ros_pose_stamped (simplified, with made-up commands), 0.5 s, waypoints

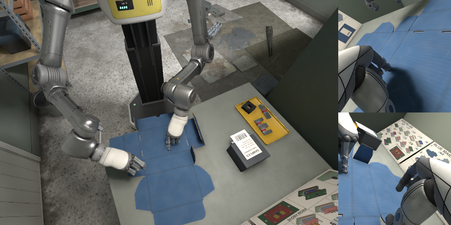R 704 -137 84, 18 29 -94, 48 81 34, 31, tips 14 18 122, 16 83 124, 7 47 80, -11 43 71. L 591 42 14, 1 -1 -100, -84 55 -1, 74, tips 9 11 132, 16 -111 135, 7 -47 80, -11 -44 71. Base. Camera 896 -21 766, -51 9 -86, 22 97 -3
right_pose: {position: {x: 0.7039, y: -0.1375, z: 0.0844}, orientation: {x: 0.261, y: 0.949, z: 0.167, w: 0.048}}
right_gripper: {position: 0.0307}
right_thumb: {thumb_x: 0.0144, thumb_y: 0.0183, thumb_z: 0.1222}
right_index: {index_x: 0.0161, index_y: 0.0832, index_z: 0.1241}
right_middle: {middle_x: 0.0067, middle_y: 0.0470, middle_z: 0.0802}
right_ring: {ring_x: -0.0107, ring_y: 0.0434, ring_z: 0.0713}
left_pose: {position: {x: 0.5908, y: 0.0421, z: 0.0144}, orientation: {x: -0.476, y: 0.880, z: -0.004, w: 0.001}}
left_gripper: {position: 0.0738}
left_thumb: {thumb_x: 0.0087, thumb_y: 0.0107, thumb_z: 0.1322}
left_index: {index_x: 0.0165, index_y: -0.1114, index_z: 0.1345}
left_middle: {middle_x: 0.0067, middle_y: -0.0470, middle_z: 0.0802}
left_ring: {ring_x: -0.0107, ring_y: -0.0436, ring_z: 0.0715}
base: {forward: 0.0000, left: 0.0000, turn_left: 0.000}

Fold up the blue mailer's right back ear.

right_pose: {position: {x: 0.7034, y: -0.1744, z: 0.0338}, orientation: {x: 0.261, y: 0.950, z: 0.168, w: 0.044}}
right_thumb: {thumb_x: 0.0147, thumb_y: 0.0180, thumb_z: 0.1222}
right_index: {index_x: 0.0165, index_y: 0.0832, index_z: 0.1240}
right_middle: {middle_x: 0.0071, middle_y: 0.0469, middle_z: 0.0798}
right_ring: {ring_x: -0.0107, ring_y: 0.0436, ring_z: 0.0711}
left_pose: {position: {x: 0.5900, y: 0.0421, z: 0.0091}, orientation: {x: -0.475, y: 0.880, z: -0.009, w: 0.002}}
left_gripper: {position: 0.0589}
left_thumb: {thumb_x: 0.0097, thumb_y: 0.0061, thumb_z: 0.1332}
left_index: {index_x: 0.0160, index_y: -0.1107, index_z: 0.1351}
left_middle: {middle_x: 0.0071, middle_y: -0.0469, middle_z: 0.0798}
left_ring: {ring_x: -0.0107, ring_y: -0.0436, ring_z: 0.0711}
base: {forward: -0.0001, left: 0.0001, turn_left: 0.000}
